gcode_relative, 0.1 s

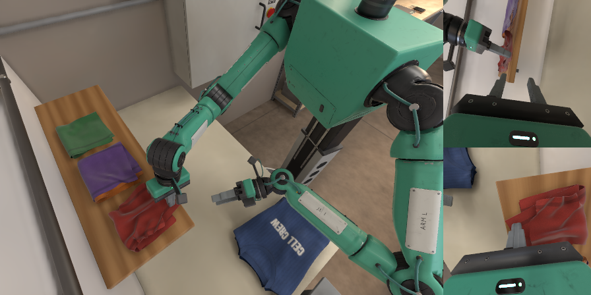R 662 106 1145, 14 15 -98, 95 26 17, 0. L 525 155 1140, 94 -20 -27, -29 -8 -95, 47. Base. Camera 646 376 1776, -28 -52 -81, -91 41 5

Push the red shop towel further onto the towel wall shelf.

T1 G91 G1 X-4.3 Y-1.1 Z-0.1
